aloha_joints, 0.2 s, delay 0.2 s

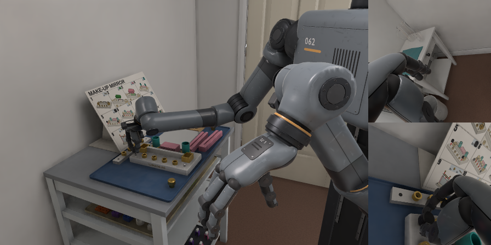R joints 14 23 -4 81 -13 -85 76, 567 -459 843, 0 -1 -100, 31 -95 1, 5, tips 16 31 122, 25 62 124, 6 45 63, -14 43 56. L joints 5 0 -12 140 -7 -108 9, 453 203 1042, 0 0 -100, -100 0 0, 96, tips 17 13 122, 29 -106 123, 6 -107 125, -18 -107 121. Torso joints 712. Camera 627 522 1346, -24 -89 -38, -96 28 -4
[0.094, 0.008, -0.209, 2.440, -0.125, -1.893, 0.166, 1.00, 0.017, 0.013, 0.122, 0.029, -0.106, 0.123, 0.006, -0.107, 0.125, -0.018, -0.107, 0.121, 0.250, 0.399, -0.068, 1.417, -0.219, -1.482, 1.333, 0.06, 0.016, 0.031, 0.122, 0.025, 0.062, 0.124, 0.006, 0.045, 0.063, -0.014, 0.043, 0.056, 0.712]

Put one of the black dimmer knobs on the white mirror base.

[0.094, 0.008, -0.210, 2.439, -0.126, -1.893, 0.166, 1.00, 0.017, 0.013, 0.122, 0.029, -0.106, 0.123, 0.006, -0.107, 0.125, -0.018, -0.107, 0.121, 0.232, 0.394, -0.079, 1.404, -0.244, -1.440, 1.364, 0.00, 0.026, 0.068, 0.104, 0.022, 0.028, 0.105, 0.006, 0.045, 0.063, -0.013, 0.043, 0.056, 0.712]
